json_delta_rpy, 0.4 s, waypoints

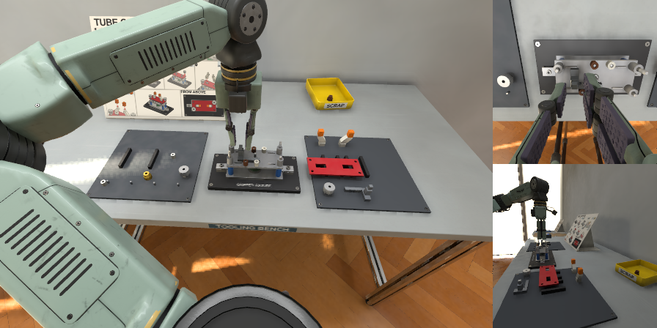R 637 18 974, 0 0 -100, -5 -100 0, 22. Base. Camera 235 1 1320, 68 1 -73, 1 -100 0

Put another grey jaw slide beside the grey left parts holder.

{"arm": {"position": {"x": 0.0, "y": -0.3, "z": -29.8}, "rotation": {"roll": 0.0, "pitch": 0.0, "yaw": 0.5}}}
